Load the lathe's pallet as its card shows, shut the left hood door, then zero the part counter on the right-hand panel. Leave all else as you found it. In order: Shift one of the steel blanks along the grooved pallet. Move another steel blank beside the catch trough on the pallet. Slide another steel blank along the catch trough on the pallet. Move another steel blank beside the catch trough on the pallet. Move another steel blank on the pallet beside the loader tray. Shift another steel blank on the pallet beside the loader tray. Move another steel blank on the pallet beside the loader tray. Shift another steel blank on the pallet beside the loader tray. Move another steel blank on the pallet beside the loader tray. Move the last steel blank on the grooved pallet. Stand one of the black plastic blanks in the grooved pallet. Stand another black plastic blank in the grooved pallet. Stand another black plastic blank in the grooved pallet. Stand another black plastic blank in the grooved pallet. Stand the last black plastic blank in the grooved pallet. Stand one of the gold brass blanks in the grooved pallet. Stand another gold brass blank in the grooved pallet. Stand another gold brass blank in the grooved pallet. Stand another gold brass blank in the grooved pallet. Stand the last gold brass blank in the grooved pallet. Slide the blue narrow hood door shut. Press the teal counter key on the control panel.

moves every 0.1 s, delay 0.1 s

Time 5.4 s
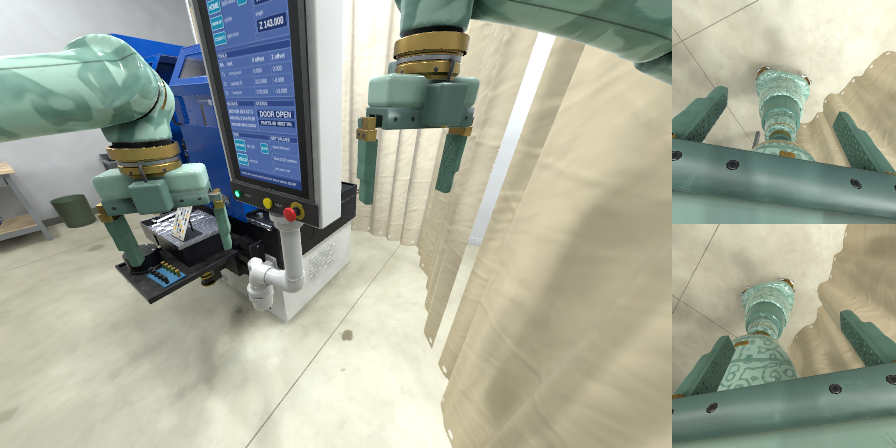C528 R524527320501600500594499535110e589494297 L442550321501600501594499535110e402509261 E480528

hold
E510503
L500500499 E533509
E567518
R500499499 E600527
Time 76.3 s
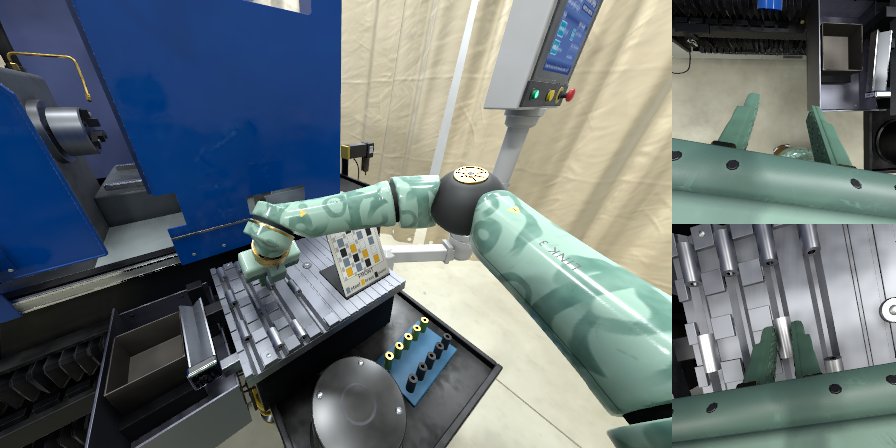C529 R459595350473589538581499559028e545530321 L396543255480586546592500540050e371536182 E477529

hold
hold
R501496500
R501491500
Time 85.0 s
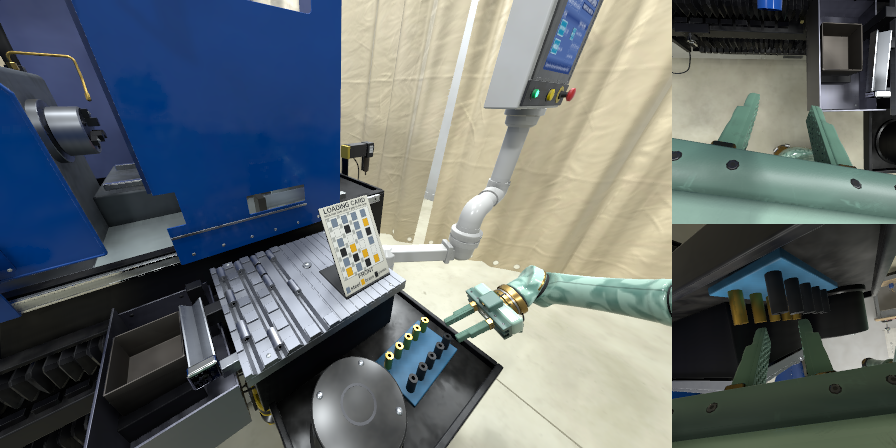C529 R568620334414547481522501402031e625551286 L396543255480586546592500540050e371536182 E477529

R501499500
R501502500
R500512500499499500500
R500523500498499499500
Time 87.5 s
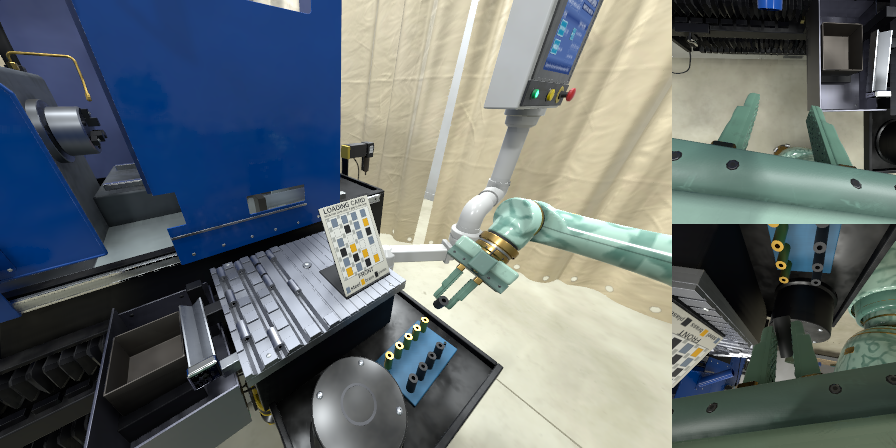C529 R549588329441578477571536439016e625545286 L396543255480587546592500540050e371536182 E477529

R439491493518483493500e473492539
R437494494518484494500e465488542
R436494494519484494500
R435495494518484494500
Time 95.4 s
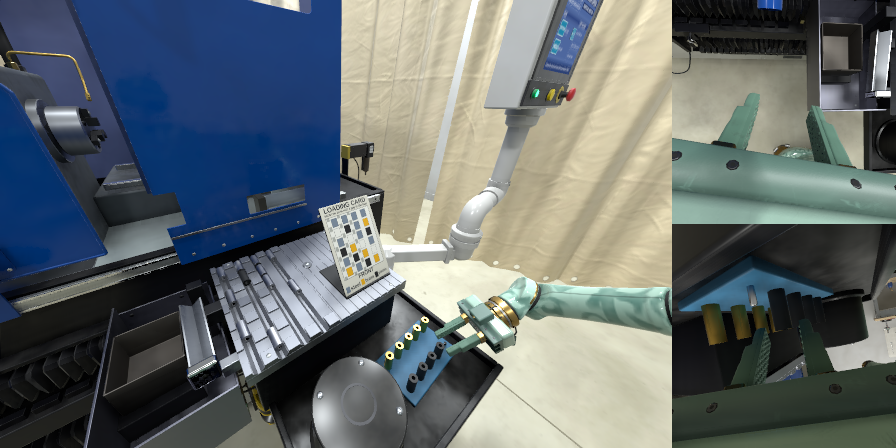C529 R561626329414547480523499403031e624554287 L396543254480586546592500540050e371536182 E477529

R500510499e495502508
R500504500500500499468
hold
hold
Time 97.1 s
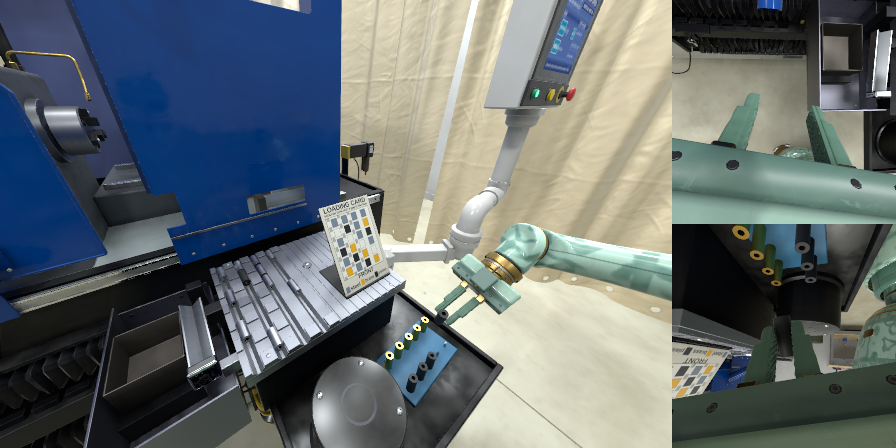C529 R551594326432569475557529423017e628546281 L396543255480586546592500540050e371536182 E477529

R457475493522481492500
R448482496522480492500
R442489499521481492500e466491546
R437493501521481493500
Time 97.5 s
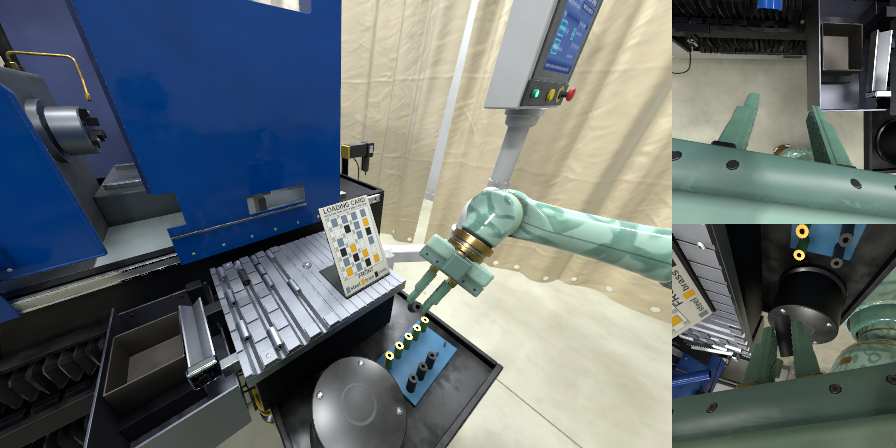C529 R531585324448583482580540454016e618544296 L396543254480586546592500540050e371536182 E477529

R436493502521481493500
R436493502521482493500
R435493502522482492500
R436493502522481492500e430477531
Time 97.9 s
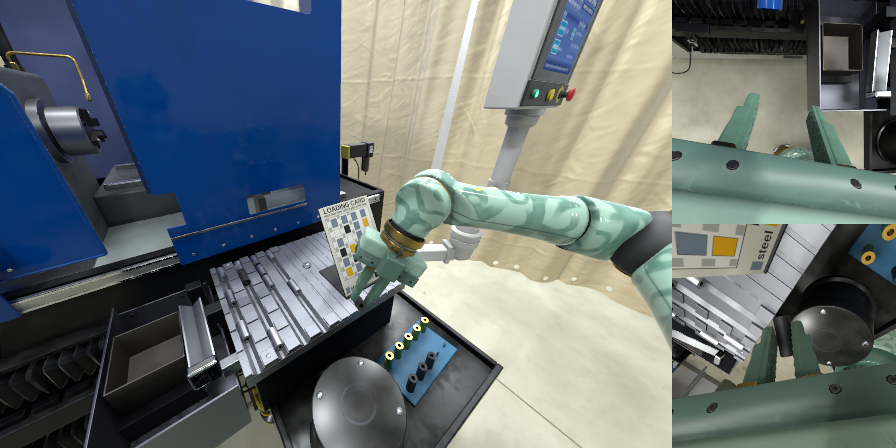C529 R504582325461592496592539491016e593537315 L396543255480587546592500540050e371536182 E477529

R436493504521481492500e428472522
R440495512521481493500e432475513
R447499522522481493500e439482506
R458505538522481493500
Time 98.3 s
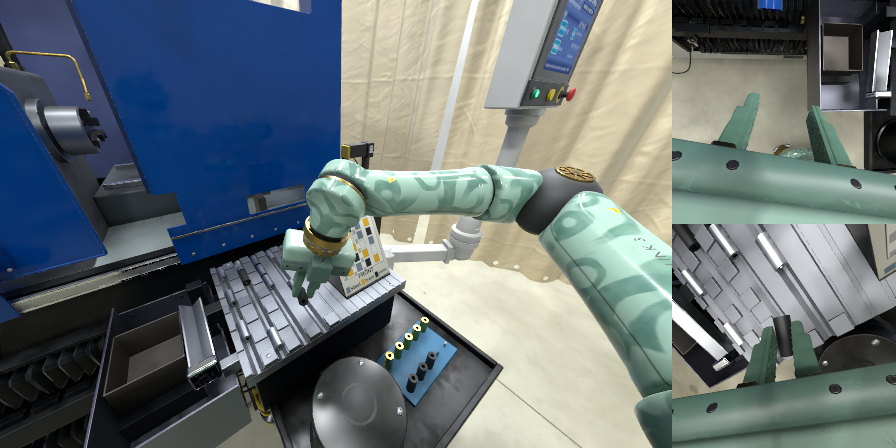C529 R479580328470594516593525527016e565527321 L396543255480586546592500540050e371536182 E477529

R467510551522481493500
R481515555518484494500
R494516550514488495500
R504514537509493497500
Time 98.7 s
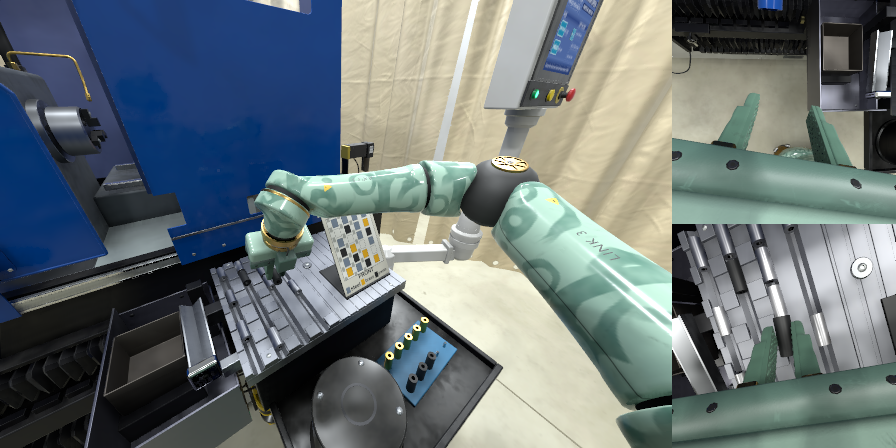C529 R466585348473590534584504555016e553529321 L396543255480587546592500540050e371536182 E477529

R509509523
R508506511502500500500
R505502504
hold
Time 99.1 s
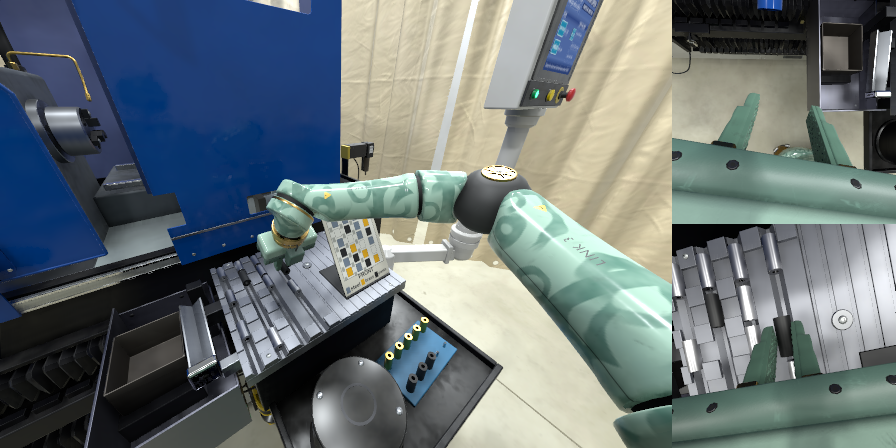C529 R468588356473588539581499558016e554530322 L396543255480586546592500540050e371536182 E477529

hold
R501507499499500499500
R500514499
R500515499
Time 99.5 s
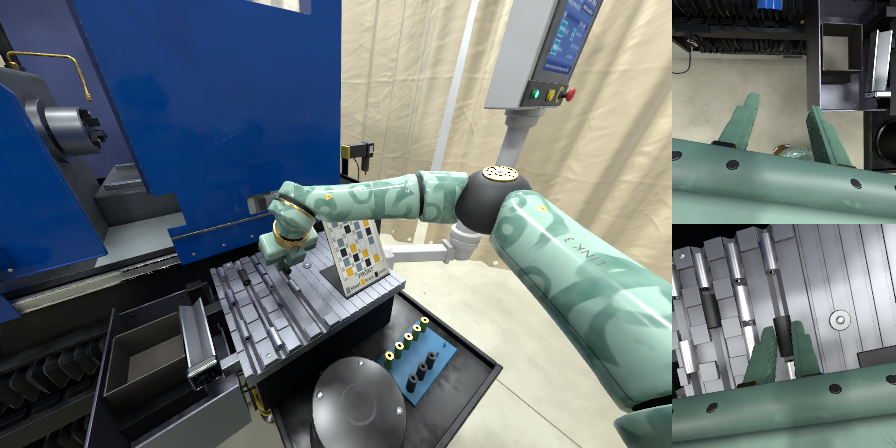C529 R468590356474589538581499558016e554532322 L396543255480586546592500540050e371536182 E477529

R501511499
R501506499
R501502499500500500511
hold
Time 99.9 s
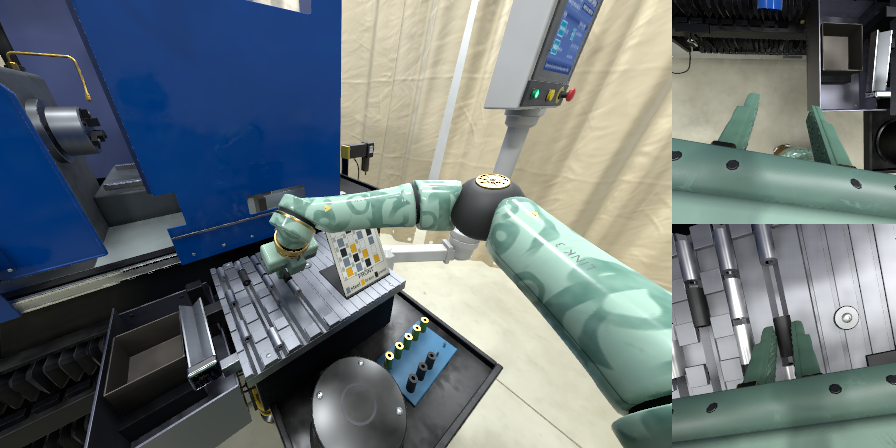C529 R468594356474589538581499558016e554533322 L396543255480586546592500540050e371536182 E477529

hold
hold
hold
R500495500
R499490498
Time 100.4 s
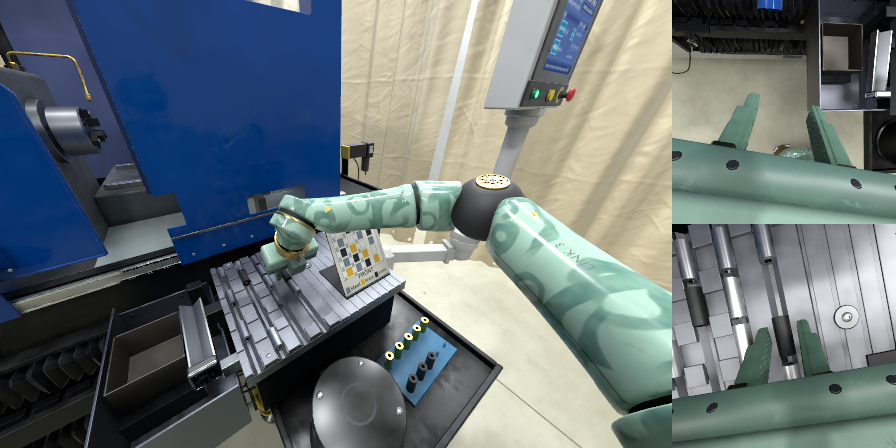C529 R469594356474589538581499558027e554533322 L396543255480586546592500540050e371536182 E477529

R495483491499501500503
R493478482497502501504
R497476466493506503500
R506479452487511504500
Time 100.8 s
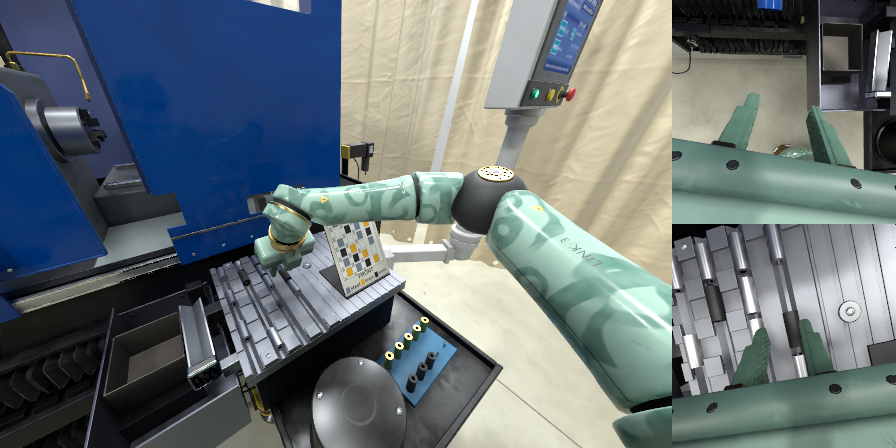C529 R467587351474590536583502556031e554528321 L396543255480587546592500540050e371536182 E477529

R519483445482516506500
R531488446479519508500
R544494458477521508500
R553500472476521508500
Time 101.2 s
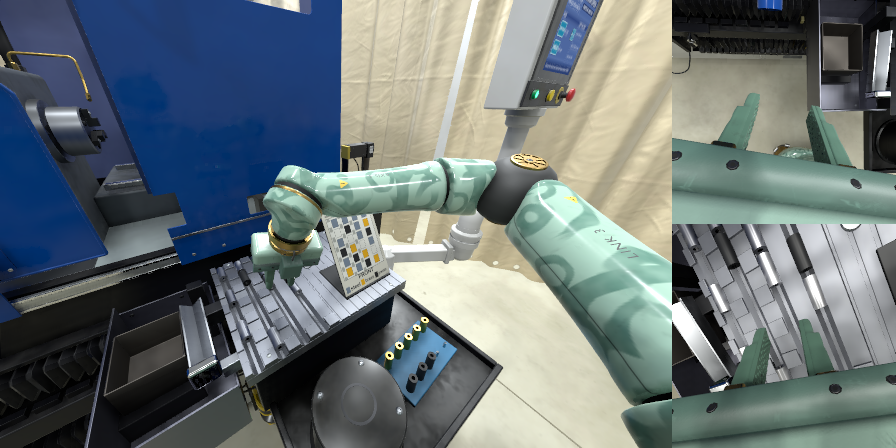C529 R476581329471594519592522532031e568528321 L396543255480586546592500540050e371536182 E477529

R558505483476520508500
R562507488476520509500
R564508491476521509500
R563507492476521508500
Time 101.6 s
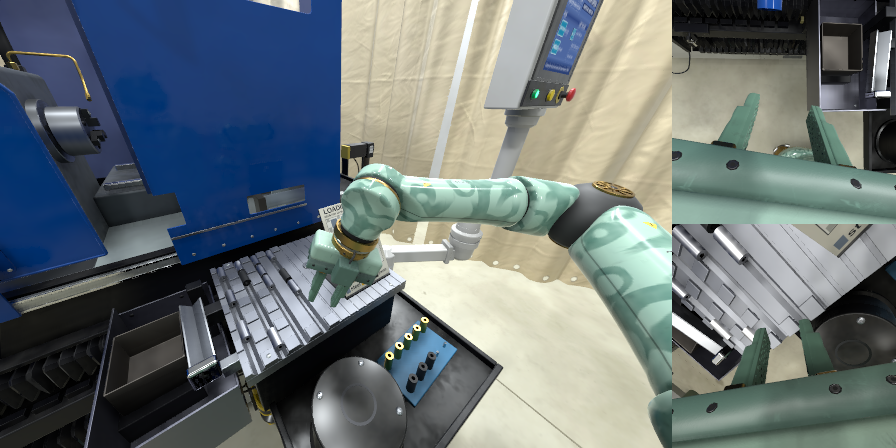C529 R500582322461592497592539493031e597538313 L396543255480586546592500539050e371536182 E477529

R562506492476521508500
R561507492477520508500
R559512494476520508500
R554517498476521509500
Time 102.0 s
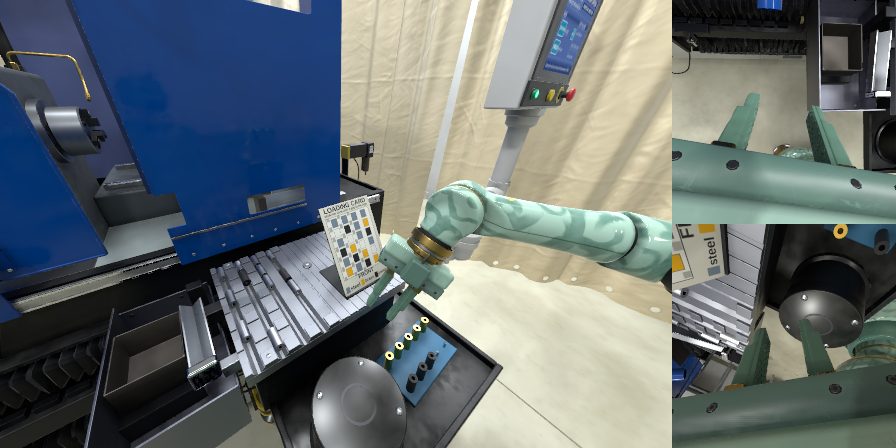C529 R526585319447583481579540453031e621545292 L396543255480586546592500539050e371536182 E477529

R547527504476521509500
R541536508477521508500
R535541509477520508500
R531543509478521508500
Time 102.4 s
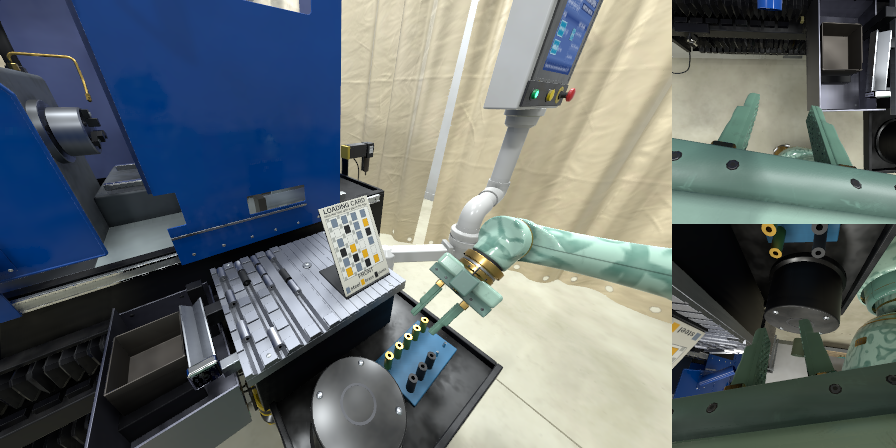C529 R545598321431567474555526420031e629546280 L396543255480586546592500540050e371536182 E477529

R523544506479520508500
R516544502480519507500
R508535500485514506500
R504522499491509503500
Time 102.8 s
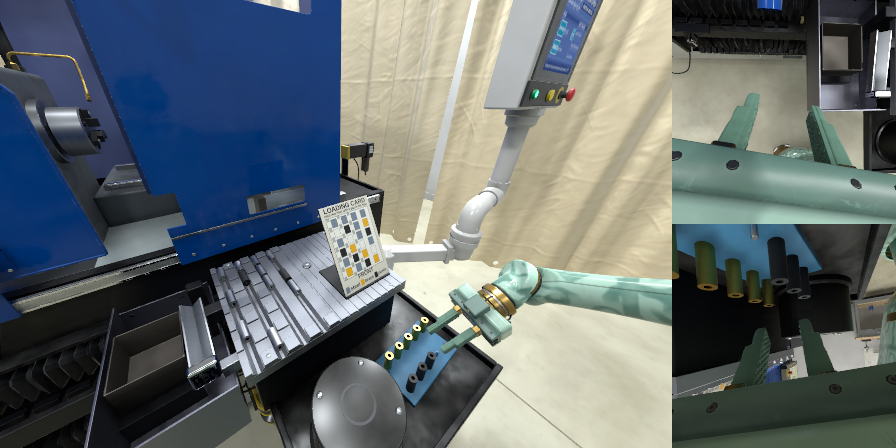C529 R554616323417551477528503404031e628549281 L396543255480586546592500540050e371536182 E477529

R501510499496504501500
R500503499
R500500499500500500500
hold
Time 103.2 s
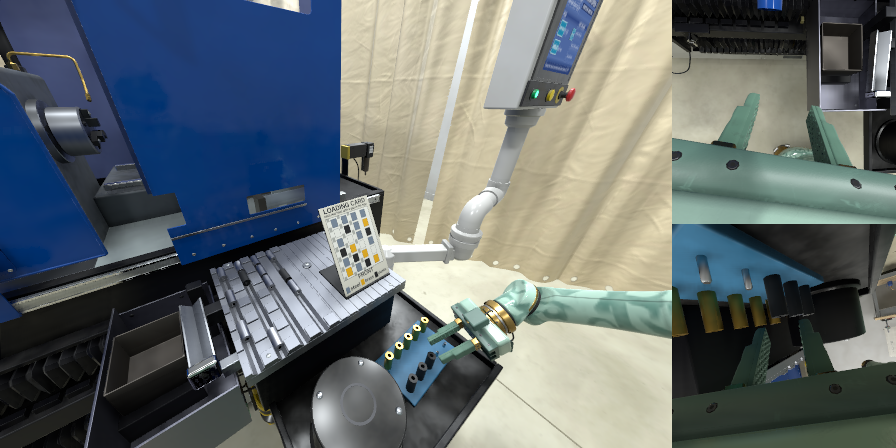C529 R554620323415548479523498403031e627550282 L396543255480586546592500540050e371536182 E477529

R500501500
R500512500
R500522500
R500523500
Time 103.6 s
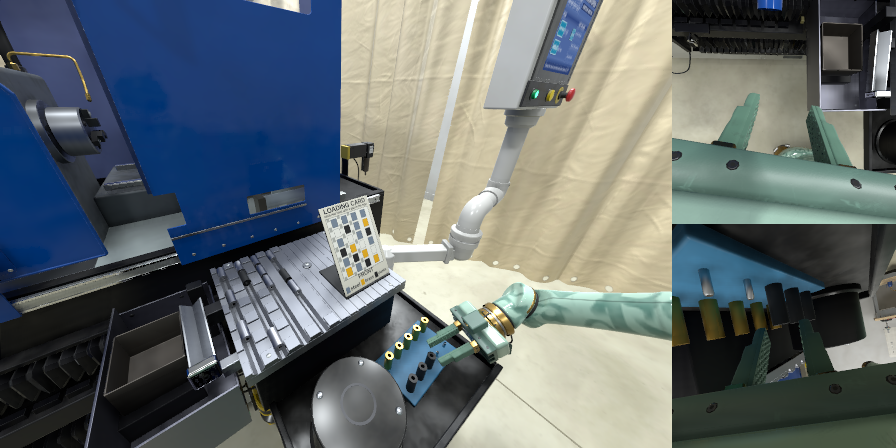C529 R554625323415548479523498403031e626552285 L396543255480586546592500540050e371536182 E477529

R500518500501501500500
R500511500
R500504500500500500468
hold
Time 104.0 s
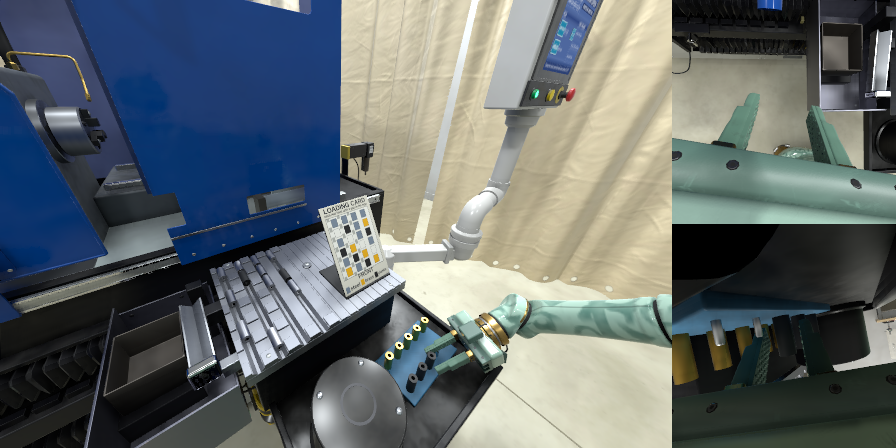C529 R554631323414548480523499403026e624554287 L396543255480586546592500540050e371536182 E477529

R500500500
hold
R500499500
R500494500
R500487500501500500500
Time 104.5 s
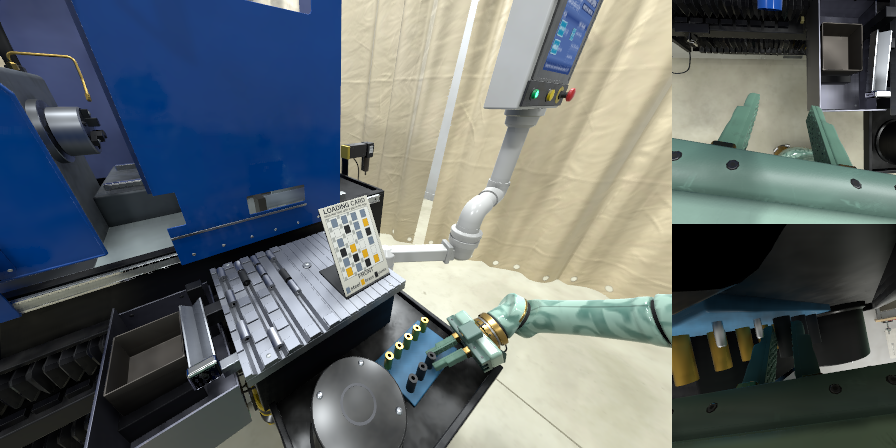C529 R554629323415548479523499403016e624554286 L396543255480587546592500540050e371536182 E477529

R499475499503498499500
R499462500505495498500
R496451500510490496500
R493445500515486494500
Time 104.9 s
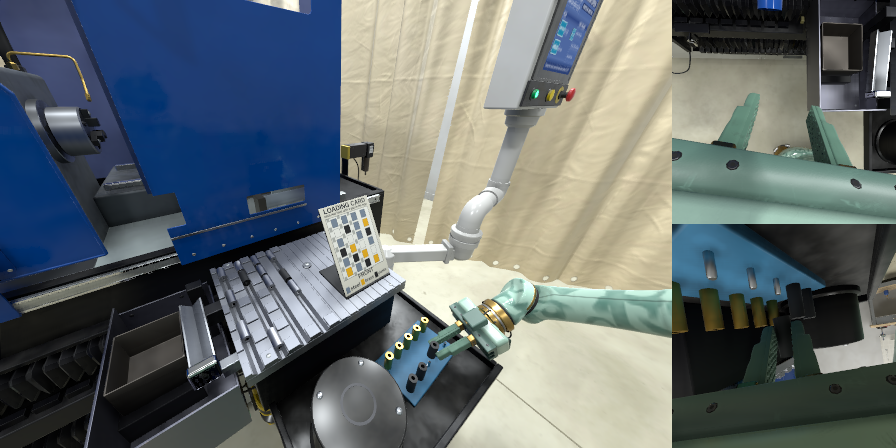C529 R553615323418552478530506405016e628549281 L396543255480586546592500540050e371536182 E477529

R485448497519483493500
R477454493521480492500
R470460490522479492500
R466465490522480492500
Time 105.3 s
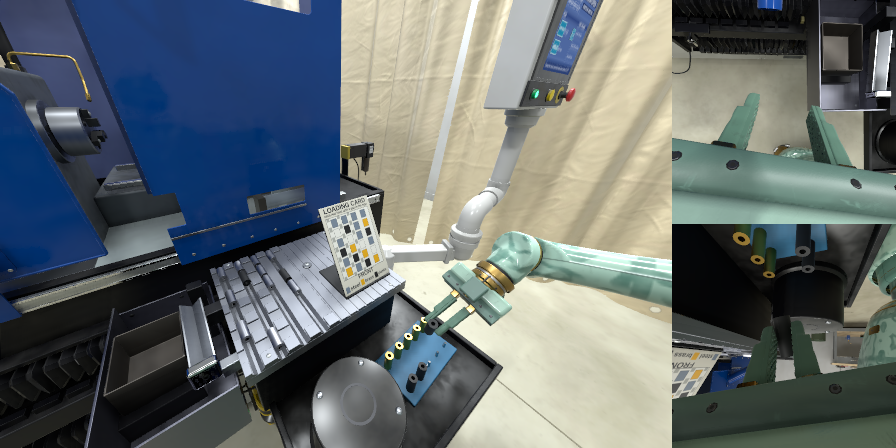C529 R544595321431568475556528422016e629546280 L396543255480586546592500540050e371536182 E477529

R461472491522480492500
R455478492522480491500e477498538
R448485495522480491500e466493547
R443491497523480492500e455489551
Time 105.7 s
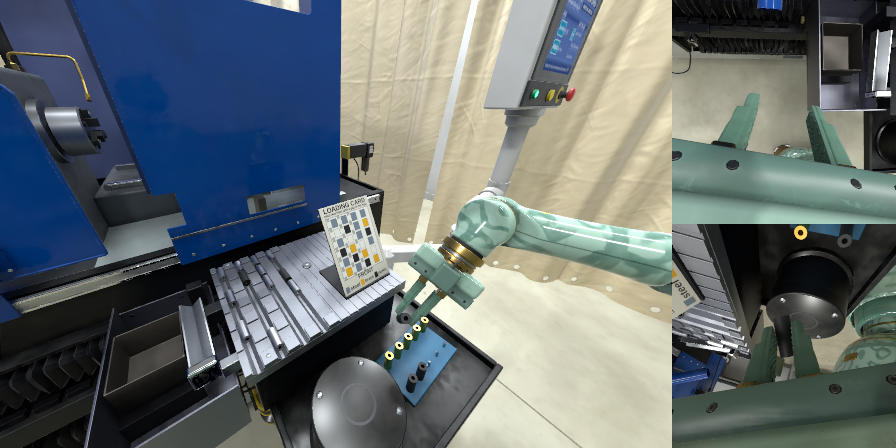C529 R526586318448583482579539453016e619545295 L396543255480587546592500540050e371536182 E477529

R439494497523479492500
R439495498522480492500
R439495498522480492500
R438494499523480493500
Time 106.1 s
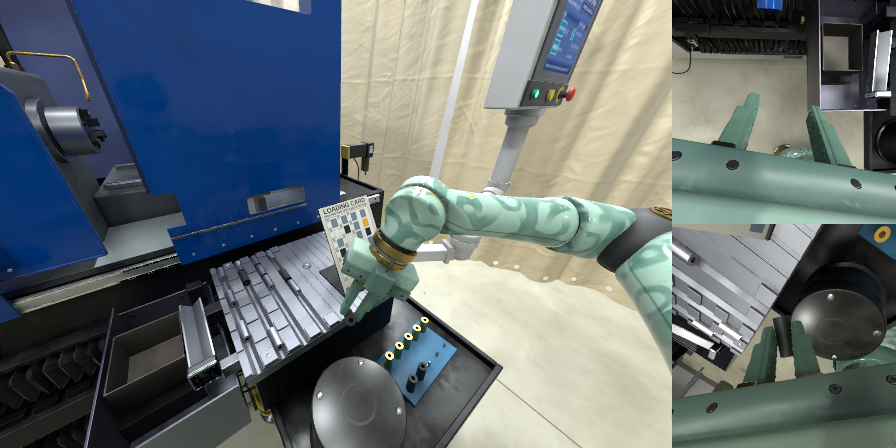C529 R500584318462593497592537493016e593538315 L396543255480587546592500540050e371536182 E477529

R438493499523480493500
R438495500522480492500
R438500505522480492500
R439505512522481492500
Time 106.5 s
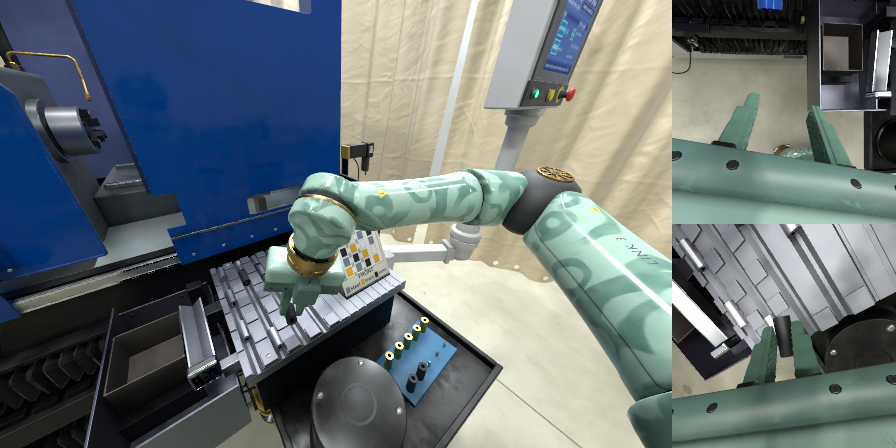C529 R470582319472594521592520535016e561528322 L396543255480587546592500540050e371536182 E477529

R443512519521482493500
R448517524519483494500
R462515521514487496500
R475510514509492497500
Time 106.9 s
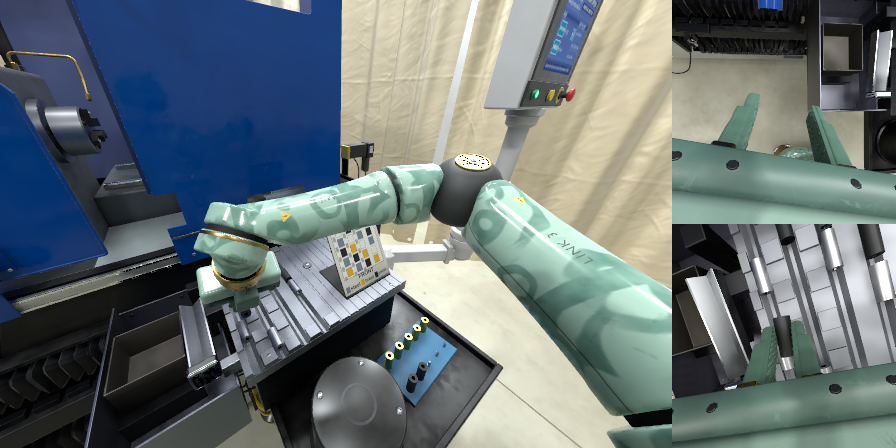C529 R452587326474589536583502555017e538526318 L396543255480587546592500540050e371536182 E477529

R489505506504496499500
R497503502
hold
hold
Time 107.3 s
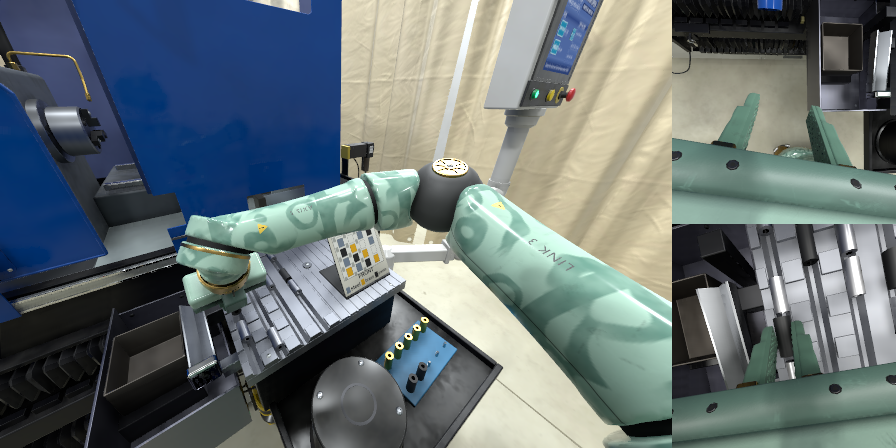C529 R449589328473588539581499558017e535527318 L396543255480586546592500540050e371536182 E477529

hold
hold
R501500500
hold
hold
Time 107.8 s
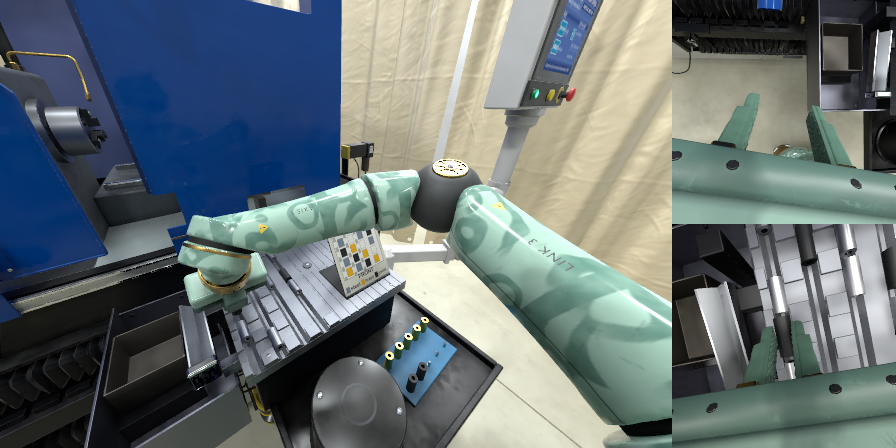C529 R449589328473588538581500558017e535527318 L396543255480586546592500540050e371536182 E477529

hold
R501506498
R501512498
R501513498
R501509499
